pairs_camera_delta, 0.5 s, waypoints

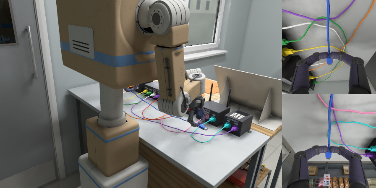R 268 150 1009, 14 98 16, 80 -20 57, 2, tips 0 -10 130, 0 8 130. L -71 -15 1417, -18 82 54, -79 20 -58, 2, tips 0 10 130, 0 -8 130. Base. Camera 1373, 2 -93 -36

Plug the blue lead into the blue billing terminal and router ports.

R: position x=+23 y=-18 z=+46 rotation rx=-0.9 ry=-28.4 rz=-11.5 grip=-2 thumb thumb_x=+0 thumb_y=+2 thumb_z=-1 index index_x=+0 index_y=-4 index_z=-3 | L: position x=+61 y=+7 z=-17 rotation rx=+0.3 ry=+26.4 rz=+11.1 grip=-2 thumb thumb_x=+0 thumb_y=-2 thumb_z=-1 index index_x=+0 index_y=+4 index_z=-2 | base forward=+0 left=+0 turn_left=+0.0
